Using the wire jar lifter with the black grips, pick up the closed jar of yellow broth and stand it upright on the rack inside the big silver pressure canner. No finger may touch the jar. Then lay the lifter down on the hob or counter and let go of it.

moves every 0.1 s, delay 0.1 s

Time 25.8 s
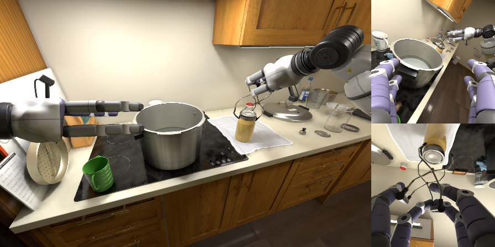C530 R585557429480556581406512469074t530401739i529501727m471511733r471490732e676571292 L447563356576529558565461435202t529617735i529383734m471383734r471617734e300510228

R500499500498500497500t500507501
R499499500497501495500t500505500
R499499501496501495500
R499498501496501494500
R500498500496501494500
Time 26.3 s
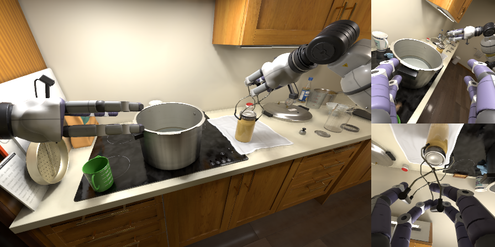C530 R585557429484560578407516468065t530411740i529501727m471512733r471490732e673567294 L447563356576529558565461435202t529617735i529383734m471383734r471617734e300510228

R499499500496502494500i500500499
R499499501496502494500
R499499501496501495500
R498499501497501496500
R499498502498501497500
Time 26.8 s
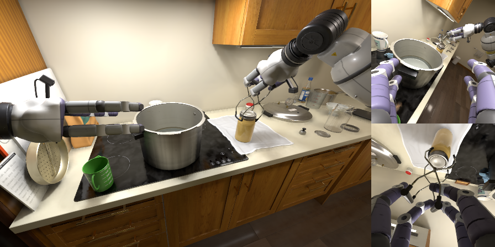C530 R585557429492567574408524469065t530411740i529501726m471511733r471490732e667560299 L447563356576529558565461435202t529617735i529383734m471383734r471617734e300510228

R498499502498501497500i500500501
R497500503498501497500
R498500503498501497500i500500501
R499499502498501497500i500499500
hold
